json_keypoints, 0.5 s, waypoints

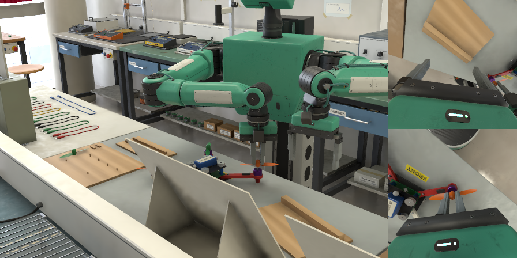R 449 158 78, 0 0 -100, -52 85 0, 15. L 564 384 171, 0 0 -100, -3 -100 0, 110. Base. Camera 1688 825 680, -76 -56 -33, -58 81 -4
{"right": {"points": [449.0, 157.9, 197.8, 457.9, 143.2, 77.8, 439.7, 172.9, 77.9]}, "left": {"points": [564.3, 383.3, 290.7, 562.1, 318.7, 170.5, 566.5, 448.7, 170.9]}, "base": [0.0, 0.0, 0.000]}

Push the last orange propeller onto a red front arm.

{"right": {"points": [449.4, 157.9, 187.3, 454.3, 149.3, 67.2, 444.0, 166.5, 67.3]}, "left": {"points": [564.4, 383.1, 290.6, 562.1, 318.6, 170.4, 566.6, 448.5, 170.9]}}
